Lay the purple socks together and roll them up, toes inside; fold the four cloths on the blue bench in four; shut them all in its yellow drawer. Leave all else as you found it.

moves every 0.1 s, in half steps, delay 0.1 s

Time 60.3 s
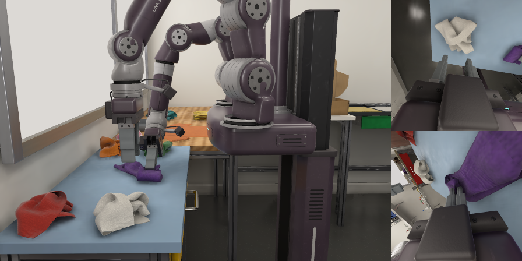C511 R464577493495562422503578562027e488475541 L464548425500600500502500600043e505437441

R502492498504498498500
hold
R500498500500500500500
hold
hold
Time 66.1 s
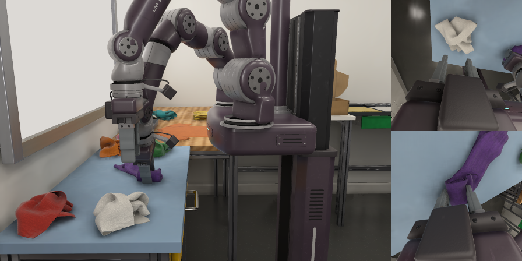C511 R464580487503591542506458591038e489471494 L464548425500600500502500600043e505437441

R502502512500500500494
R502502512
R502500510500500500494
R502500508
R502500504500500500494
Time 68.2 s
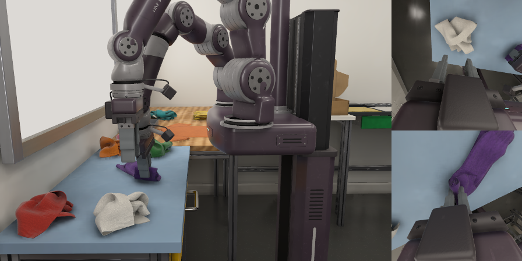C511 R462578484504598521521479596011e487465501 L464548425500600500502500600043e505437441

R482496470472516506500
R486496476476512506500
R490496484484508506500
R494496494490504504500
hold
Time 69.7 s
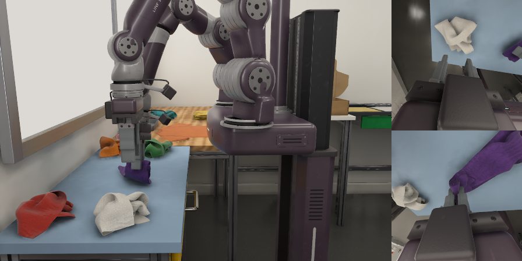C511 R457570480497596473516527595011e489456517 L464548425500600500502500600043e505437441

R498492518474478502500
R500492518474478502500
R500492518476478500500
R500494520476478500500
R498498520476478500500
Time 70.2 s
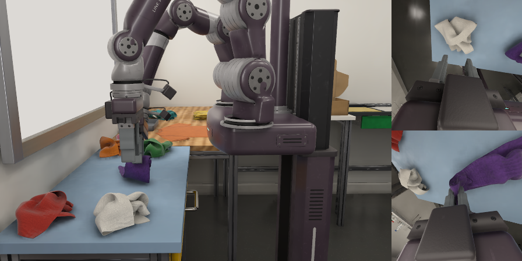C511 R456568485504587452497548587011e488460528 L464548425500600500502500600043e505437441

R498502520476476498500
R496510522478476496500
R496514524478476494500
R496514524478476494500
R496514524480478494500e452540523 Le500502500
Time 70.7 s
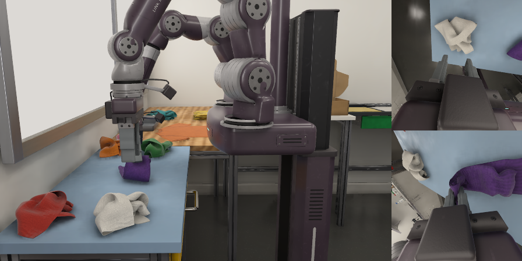C511 R455571491519575437481566572011e478470536 L464548425500600500502500600043e505437441

R496510518484482496500e438520515 Le500504500
R498508512488488498500
R502504506494494500500
R504500502498498500500
hold
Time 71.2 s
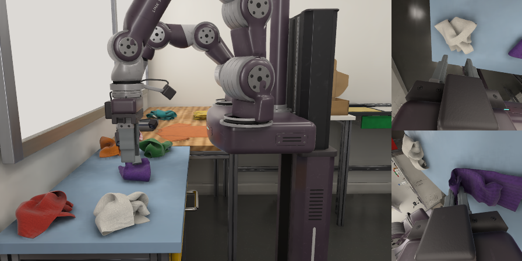C511 R454573494529567432474574562011e469474538 L464548425500600500502500600043e505437441

hold
R500504506502502502500e480492500 Le498502500
R496510512504502502500
R496514514506504504500
R498512512506504504500
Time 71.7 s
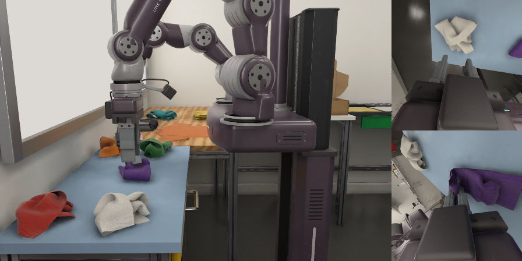C511 R453575496528569433474572564011e467473539 L464548425500600500502500600043e505437441

R500504508
R500500504
hold
hold
hold
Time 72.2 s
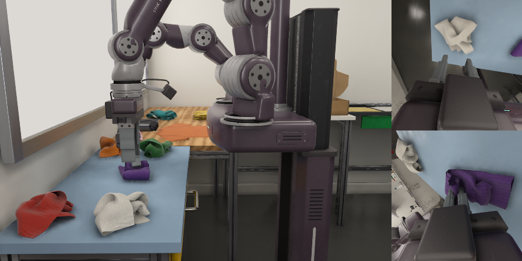C511 R453576497526571434475571566011e467473539 L464548425500600500502500600043e505437441

R504494498500500500523
R504490498
R504490498502500502500
R502490498
R502492500
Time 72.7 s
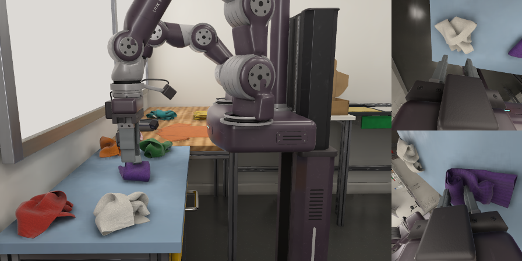C511 R453575496525572435474570567034e468471538 L464548425500600500502500600043e505437441

hold
hold
hold
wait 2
R496496512506500502512 Le510510504
R490492524512500506500
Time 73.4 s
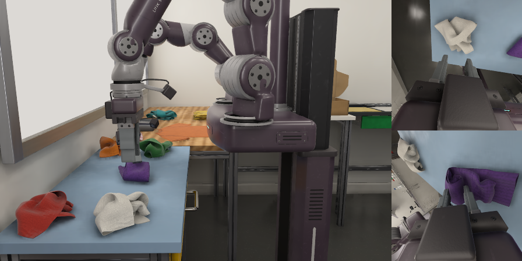C511 R453574497525572435474569567036e469470539 L464548425500600500502500600043e506438442

R490482530518500508500
R488474530524500510500
R492472522526500510500
R496470514528500510500
R502476502530502510500
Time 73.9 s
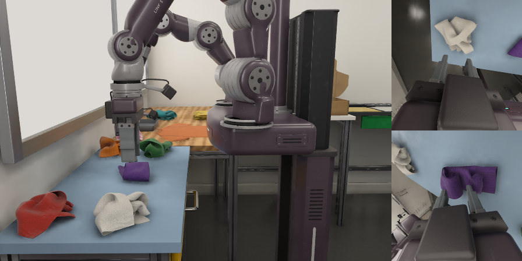C511 R450569504518585451470553579046e476459537 L464548425500600500502500600043e507438442

R506482490530504510500
R510486484530504510500
R508486484528504510500
R508486484528506508500
R510486486528506508500
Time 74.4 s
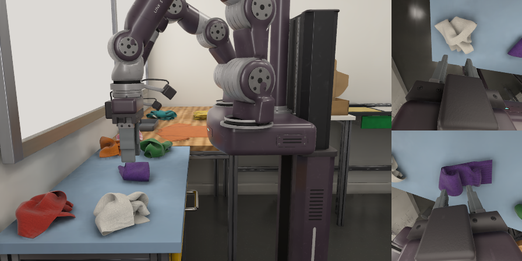C511 R452565501510596473470529591046e483452529 L464548425500600500502500600043e507438442

R510486484528506510500
R508486486526506510500
R506488488522504508500
R504492492516502506500
R504496498508502502500
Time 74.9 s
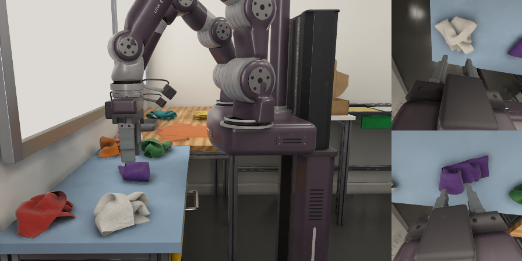C511 R453561496500600498473502596046e490449519 L464548425500600500502500600043e507438442

hold
hold
R502504496506504502510
R504508490514510504500
R506514482522514504500
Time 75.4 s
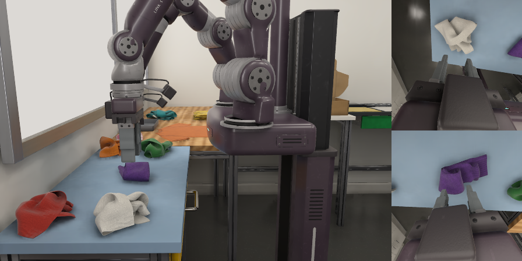C511 R454561496500600502475498597046e490450518 L464548425500600500502500600043e507438442

R504518478528516504500
R504520476530518504500
R504520478528518506500
R504526482526516506500
R504532486522514506500
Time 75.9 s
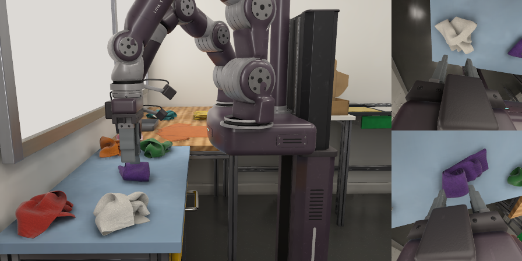C511 R454567489499596529493471595056e488462502 L464548425500600500502500600043e507438442

R504536494514508504500
R504536502
R502522506498500500500
R502506504
hold
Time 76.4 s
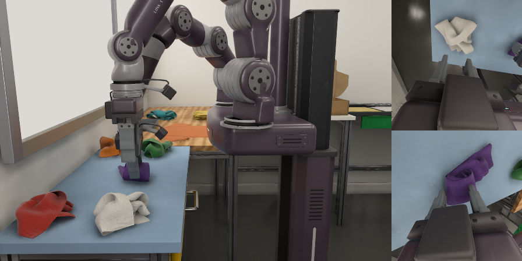C511 R455575488499593537498463593056e486468498 L464548425500600500502500600043e507438442

R502498500500500500500
hold
hold
hold
R502502502
R502506502
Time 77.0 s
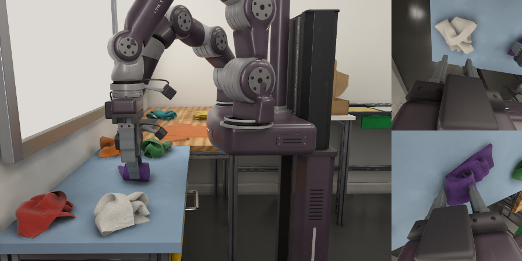C511 R455575488499593537498463593056e486469498 L464548425500600500502500600043e507438442

R502508502
R500510502
R500510502
R502510502
R502510502
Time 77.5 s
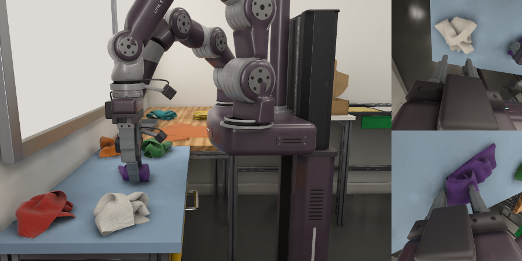C511 R455578488499593537498463593056e485471497 L464548425500600500502500600043e507438442

R502510502
R500508502
R502498502
hold
hold
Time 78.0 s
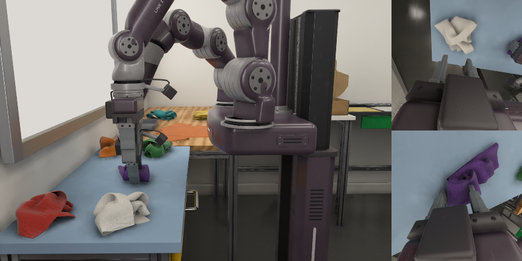C511 R455579488499593537498463593056e485471497 L464548425500600500502500600043e507439442

hold
hold
hold
R500500506500500500494
R500500510
R502502512500500500494
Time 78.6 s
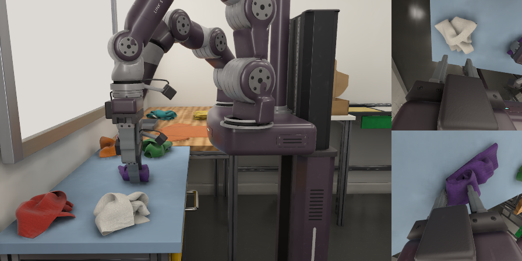C511 R454580488499593537498463593050e485471497 L464548425500600500502500600043e507438442

R502500512
R502500512500500500494
R502502512
R502502514500500500494
R500502512
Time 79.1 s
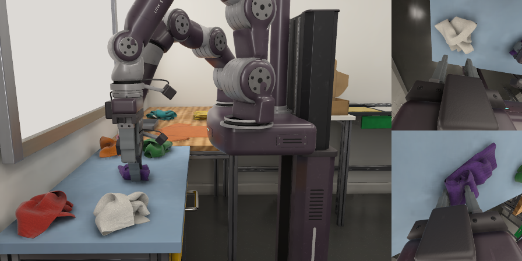C511 R455580491499593538498462593032e484471498 L464548425500600500502500600043e507438442

R500500508500500500494
hold
R502500502500500502494
hold
R502500502498500500494
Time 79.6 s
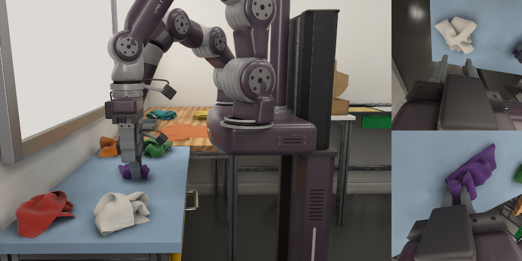C511 R454580492499593538498462593021e484471498 L464548425500600500502500600043e507438442

hold
R502500502500500500494
hold
R502502502500500500495
hold
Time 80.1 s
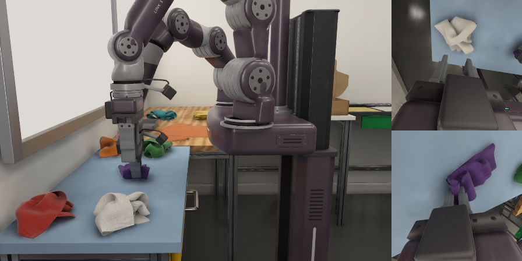C511 R454580492499593538499462593011e484470499 L464548425500600500502500600043e507438442

hold
R502502502498500500500
R502498502490498498496
R502492502482496498504
R502488500474496498504
R502486498470496496500
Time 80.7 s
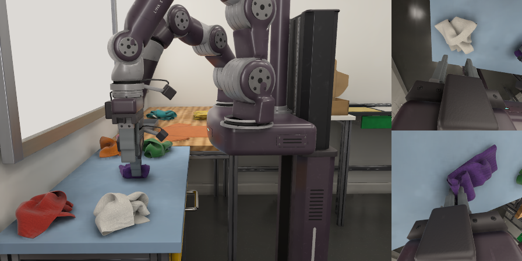C511 R454578492499596527496473596010e484466503 L464548425500600500502500600043e507438442

R502482498466494497500
R502482498466494499500
R502480502468494496500
R500480506468492494500
R498480510468490494500
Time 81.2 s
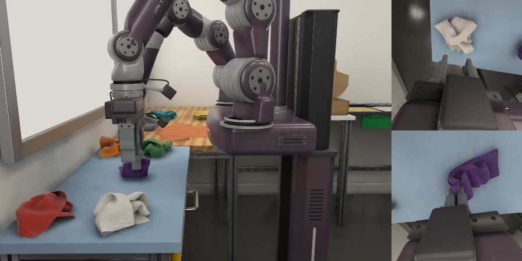C511 R454574492501600497490504599009e484457514 L464548425500600500502500600043e507438442

R498480514468488496504
R498480516470488496500
R498480516470488494500
R496484516470486492500
R494490516470486492500
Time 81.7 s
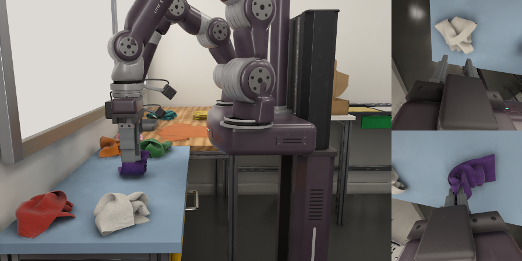C511 R453569496508595469479532593009e482455527 L464548425500600500502500600043e507438442

R494494520472484492500
R494498524472482492500
R494500526472482492500
R492502528472484492500
R492512528474484490500
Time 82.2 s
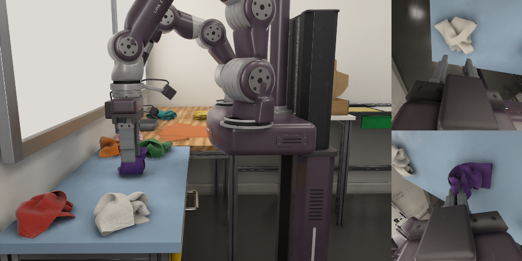C511 R451569503521583448469556577009e475462538 L464548425500600500502500600043e507438442

R490520526478486490500
R492520520486490494500e460536523 Le500502500
R496514514492492498500
R500508508496496498500
hold
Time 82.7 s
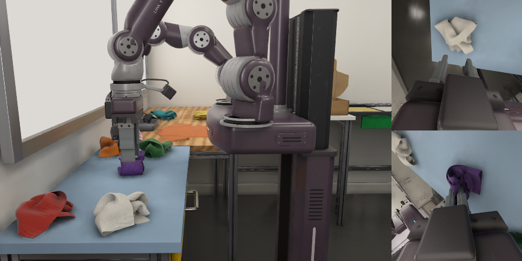C511 R449573507531575441466567566009e467470544 L464548425500600500502500600043e507439442

hold
hold
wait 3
Re492496500 Le500502500
hold
hold
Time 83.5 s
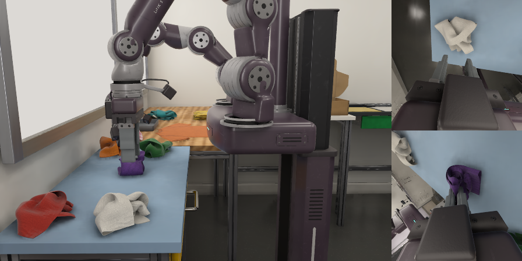C511 R449573508531574441466567566009e466471544 L464548425500600500502500600043e507439442

hold
hold
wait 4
R498502508500502502500
R496508516502506504500
R496510520504508504500
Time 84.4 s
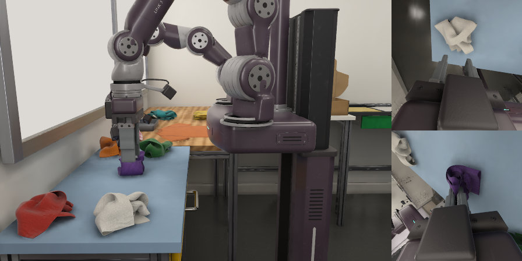C511 R448574508530575441467567567009e465471544 L464548425500600500502500600043e507439442

R496508518504506502500
R498504510502504502500
hold
hold
hold
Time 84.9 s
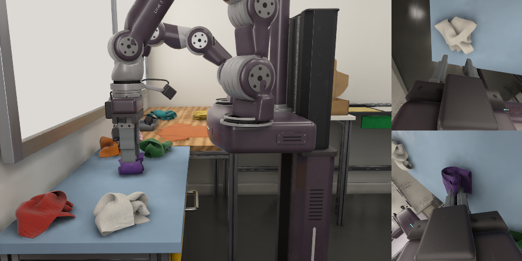C511 R447575511526576441468564570009e465471546 L464548425500600500502500600043e507439442

hold
R502496500502500500525
R502492500
R502490500502500500500
R504490500
R502494500502498500500
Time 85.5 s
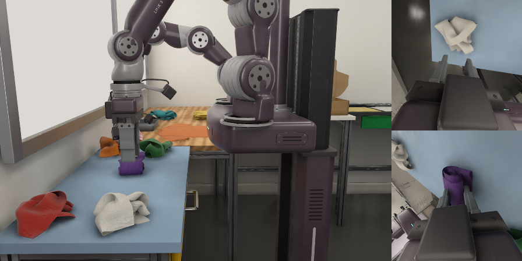C511 R447574511526577442469563571034e466469546 L464548425500600500502500600043e507439442

hold
R502498500500500500500
hold
R502498500
R500498502500500500536 Le508510506
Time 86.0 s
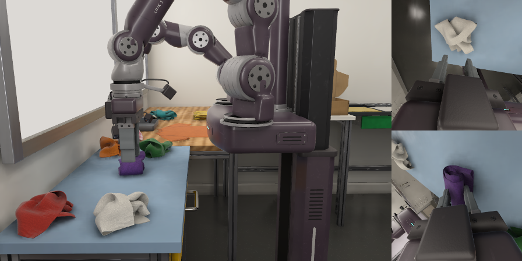C511 R448574511526578443468563571034e466469546 L464548425500600500502500600043e507439442

R496494512504500502500
R494486524510500506500
R490478530518500508500
R490472528524502510500
R492468520526502512500
